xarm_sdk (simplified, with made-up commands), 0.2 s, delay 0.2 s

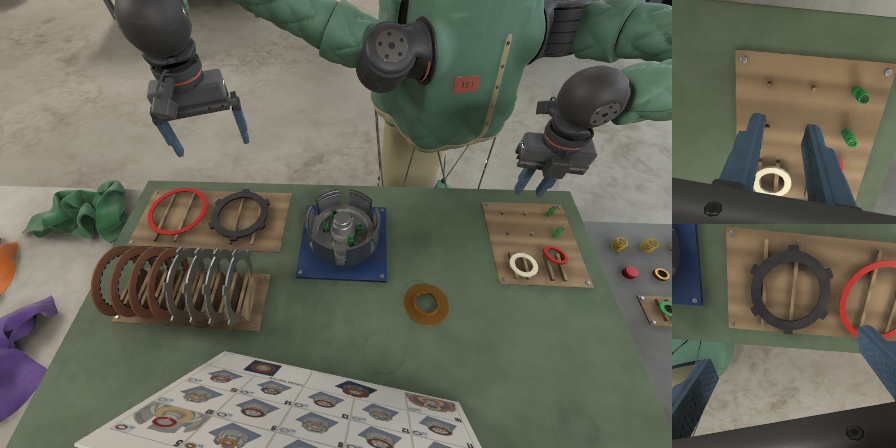R 326 -666 231, 0 0 -100, 0 -100 0, 110. L 499 -73 103, 0 -1 -100, 44 90 -1, 30. Camera 838 -536 629, -56 10 -82, 24 97 -5
right.set_servo_cartesian([326.0, -665.7, 230.8, -179.8, 0.1, 0.0])
right.set_gripper_position(850)
left.set_servo_cartesian([498.9, -73.2, 103.1, -179.7, 0.1, 153.6])
left.set_gripper_position(231)

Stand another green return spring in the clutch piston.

right.set_servo_cartesian([325.8, -665.3, 231.4, -179.8, 0.1, 0.0])
left.set_servo_cartesian([513.5, 1.9, 64.6, -179.8, 0.0, 144.6])
